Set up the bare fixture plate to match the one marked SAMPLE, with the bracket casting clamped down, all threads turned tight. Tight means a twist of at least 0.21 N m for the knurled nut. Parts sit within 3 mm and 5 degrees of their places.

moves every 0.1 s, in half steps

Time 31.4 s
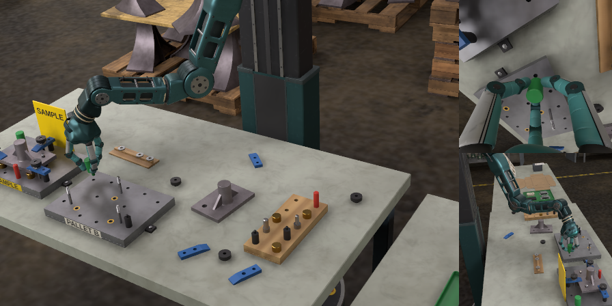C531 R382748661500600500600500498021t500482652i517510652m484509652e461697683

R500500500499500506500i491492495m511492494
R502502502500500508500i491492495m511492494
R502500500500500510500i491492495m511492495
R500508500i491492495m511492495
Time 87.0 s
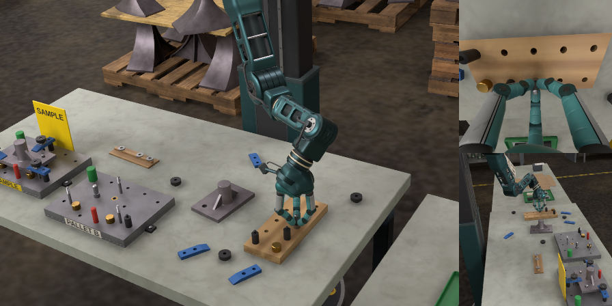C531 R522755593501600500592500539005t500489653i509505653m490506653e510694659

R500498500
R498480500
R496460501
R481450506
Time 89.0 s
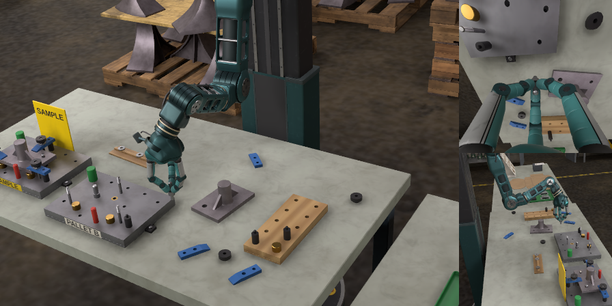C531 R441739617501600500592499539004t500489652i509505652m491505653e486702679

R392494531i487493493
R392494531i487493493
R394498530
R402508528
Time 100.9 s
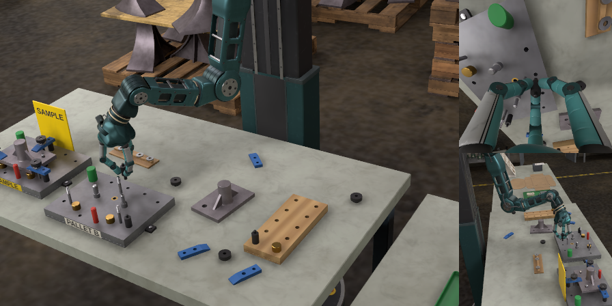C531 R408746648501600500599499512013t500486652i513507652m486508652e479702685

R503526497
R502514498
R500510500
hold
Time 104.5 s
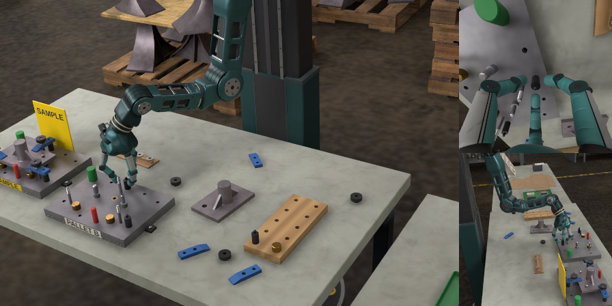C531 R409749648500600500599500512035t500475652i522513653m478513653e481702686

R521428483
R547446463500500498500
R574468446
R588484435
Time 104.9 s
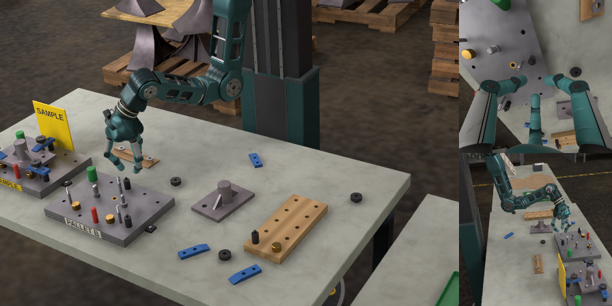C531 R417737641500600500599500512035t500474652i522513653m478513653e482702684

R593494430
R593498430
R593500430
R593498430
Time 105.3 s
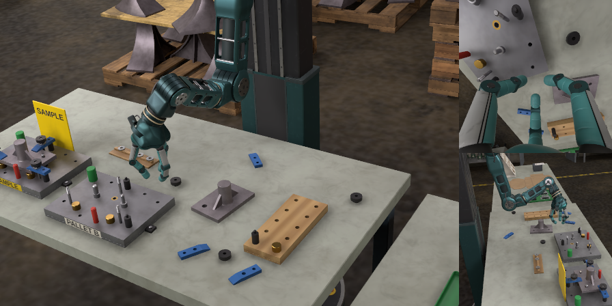C531 R436736627500600500599500512035t500474652i522513653m478513653e486702682

R593498430
R593498430
R595500429
R594498427
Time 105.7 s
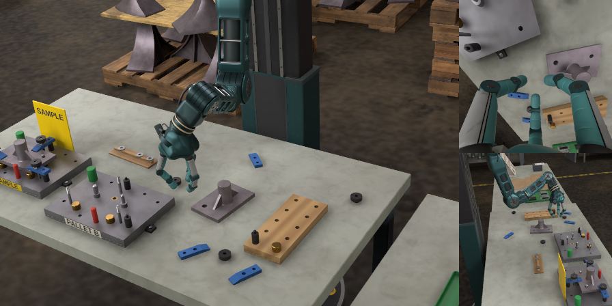C531 R455736612500600500599500512035t500474652i522513653m478513653e488701674

R593498430
R593498430
R593498430
R593498430
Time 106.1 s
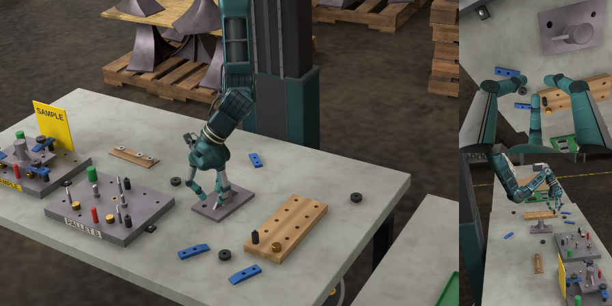C531 R474736597500600500599500512035t500474652i522513653m478513653e493697662

R593498430
R595498429
R593500430
R591504432
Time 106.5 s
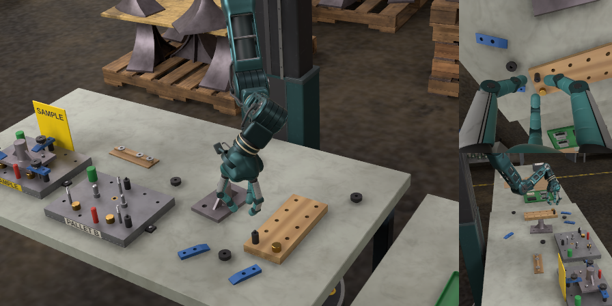C531 R494736582500600500599500512035t500474652i522513653m478513653e501690649

R580512439
R563526453
R538534471
R518532488
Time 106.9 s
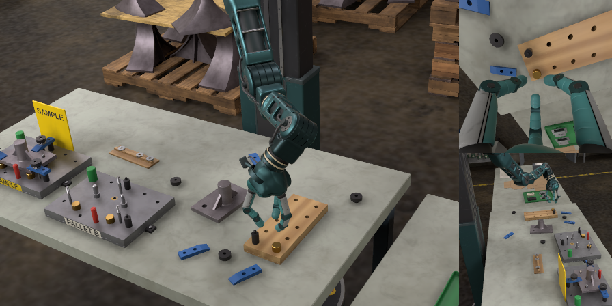C531 R507740572500600500599500512035t500474652i522513653m478513653e508681638

R503522497
R498514500
R498508500
hold
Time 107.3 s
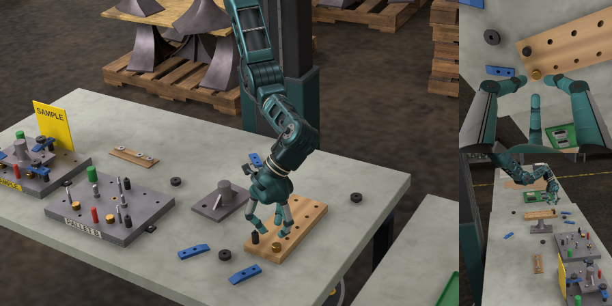C531 R507744572501600500599499512035t500474652i522513653m478513653e508680638

hold
hold
hold
R502520502
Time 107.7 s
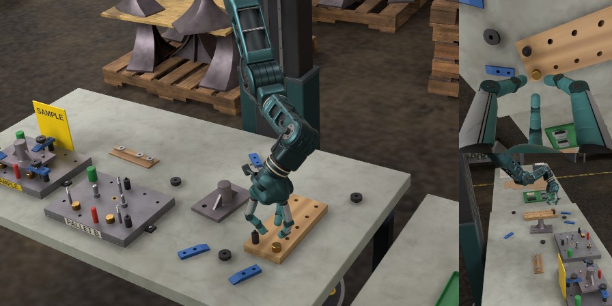C531 R507744572501600500599499512035t500474652i522513653m478513653e508681638

R505542503500498502500
R505554503
R502552500
R500542500
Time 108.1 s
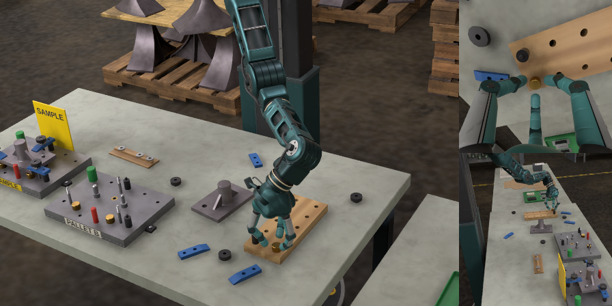C531 R508755572500600500599500513035t500474652i522513653m478513653e509678636

R500526500
R498512502
R500504500
hold
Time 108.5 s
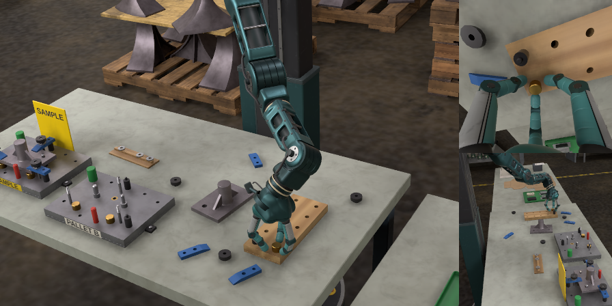C531 R508757572500600500599500513035t500474652i522513653m478513653e509677634

hold
Rt500503500i497498500m503498500
Rt500508500i492496500m508496500
Rt500502499i498499499m503499499
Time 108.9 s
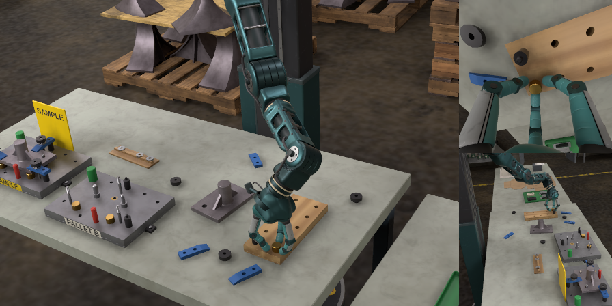C531 R508757572500600500599500513025t500479652i518511653m482511653e510677634

Rt500505498i493496497m507496497
Rt500509497i489494495m511493495
Rt500511496i487493494m513493494
Rt500507498i491495497m509495496
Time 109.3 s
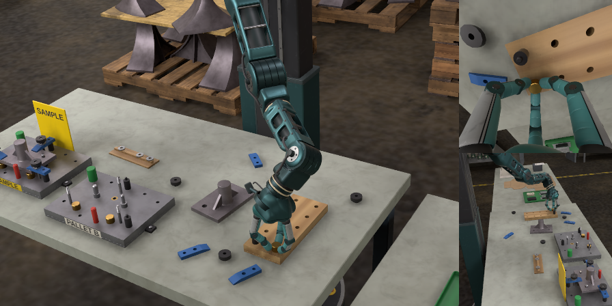C531 R508757572500600500599500513018t500483651i514508651m485509651e510677634

Rt500504498i494496497m507496496
R498496500
R500476500m507496497
R500454498t500505498
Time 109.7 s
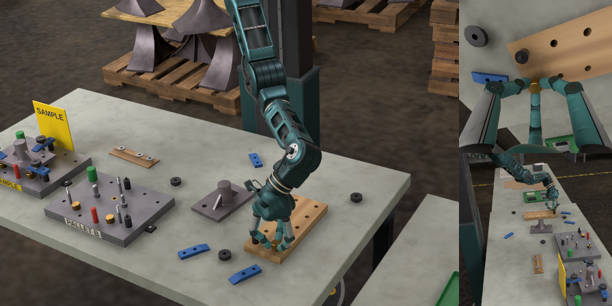C531 R508754572500600500599500513018t500482651i514508651m484509651e509678635

R498432500
R489424507500502500500i493496497m508495496
R466436522500508500500t500506497i492496496m509495495
R437456537500516500500t500507497i491495496m511494495
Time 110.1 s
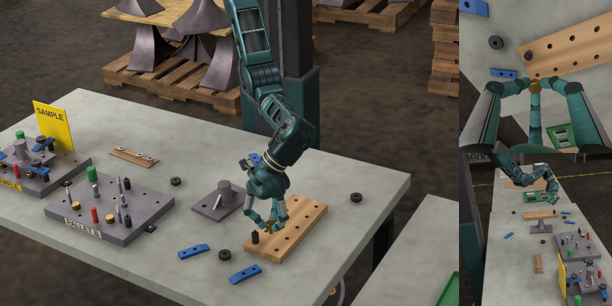C531 R506742574500600499599500511018t500482651i514508651m485509651e507683640

R415478550502520500500t500508497i490495495
R404492555502522500500m511494495
R402500557500524500500
R402502557500524502500
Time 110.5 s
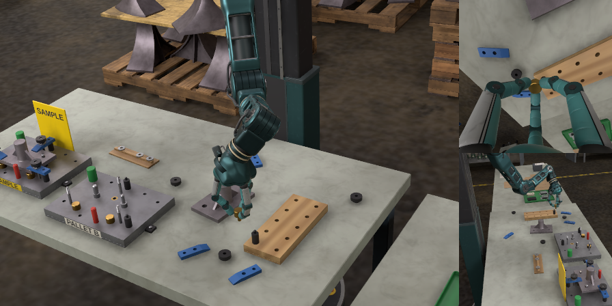C531 R485739586500600499600500493018t500482651i514508651m485509652e498690649

R403502559500524502500
R402502557500524500500
R402500557502524500500
R400500557502524502500
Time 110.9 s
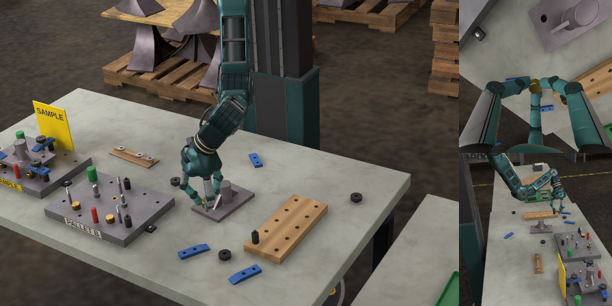C531 R465739598501600500597499476018t500482651i514508651m485509652e490695657

R400502557500524502500
R402502557500524502500
R404500557500524502500
R402500557500524502500
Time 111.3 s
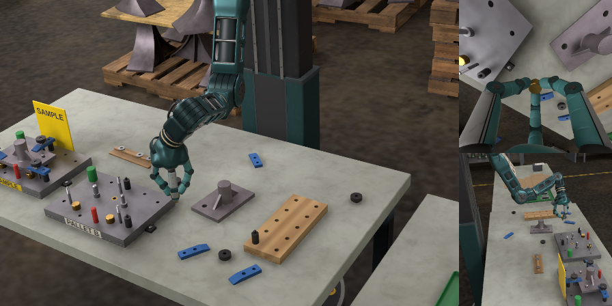C531 R445739610500600500592500460018t500482651i514508651m485509652e483697663

R402502557500522500500
R402502557500522500500
R402500557502524502500
R402500557500524502500
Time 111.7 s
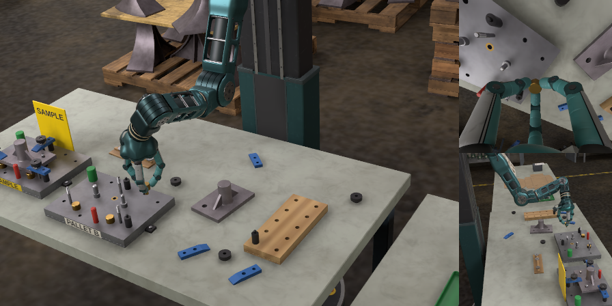C531 R424740622500600500584500445018t500482651i514508651m485509652e476697666

R402500557500524502500
R406504556500524502500
R413512550500522502500
R424522544500518502500
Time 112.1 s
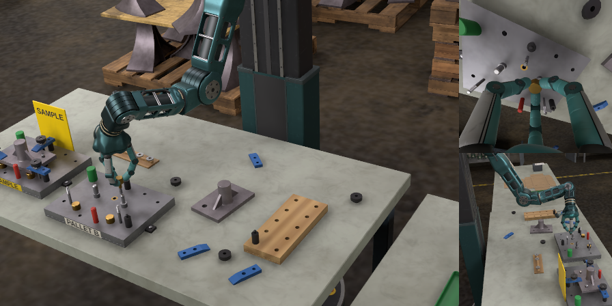C531 R406742633500600500574500433018t500482651i514508651m485509652e466695667

R449532530500512500500
R474534514
R493528504500502502500
R500518500
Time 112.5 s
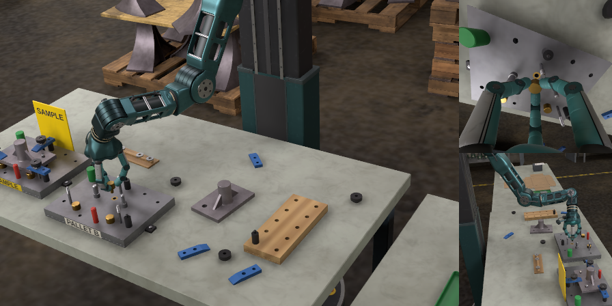C531 R400748636500600500571500430018t500482651i514508651m485509652e463693667

R502510500
R502506500
hold
R500502500
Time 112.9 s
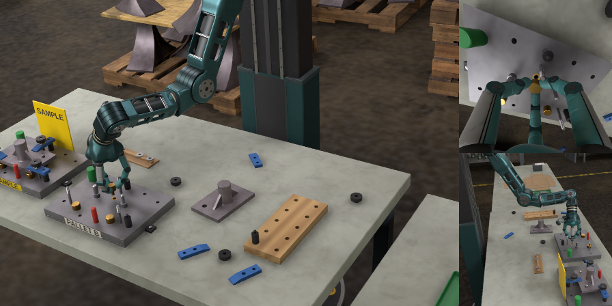C531 R401749636500600500571500430018t500482651i514508651m485509652e463693668

hold
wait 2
R502500500
R504504501
R504514501
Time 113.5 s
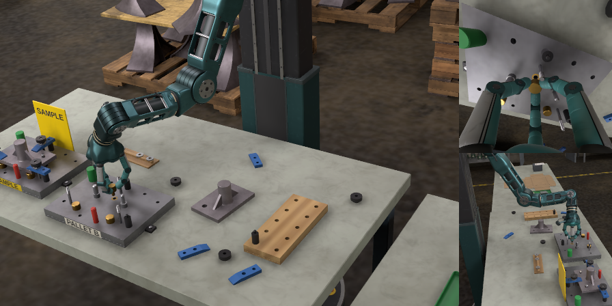C531 R401750636500600500571500430018t500482651i514508651m485509652e463694668

R502524500
R500528500
R500524500
R500518500
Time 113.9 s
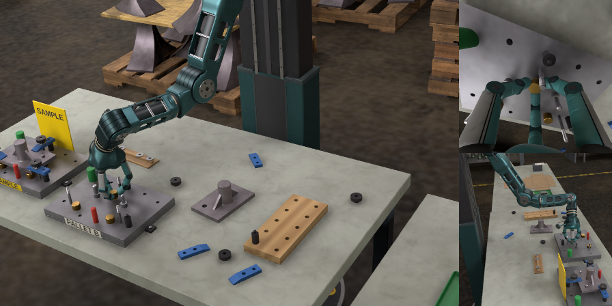C531 R401755636500600500571500430018t500482651i514508651m485509652e463694668

R500512500
hold
hold
Ri490496495
Rt500508496i490496495
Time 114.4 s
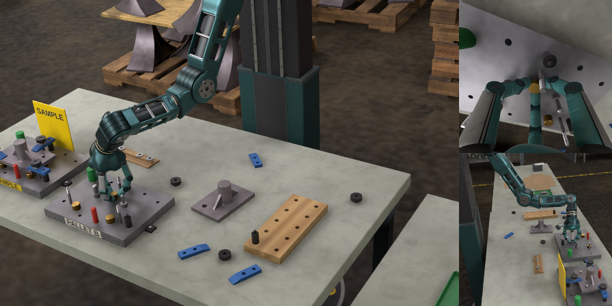C531 R401756636500600500571500430018t500482651i514508651m485509652e463694668

R500502500t500506497i492497496m508495496
Rt500502499i497499499m503498499
R500500500t500499500i501500500m499500500
Rt500498500i501501500m499501500
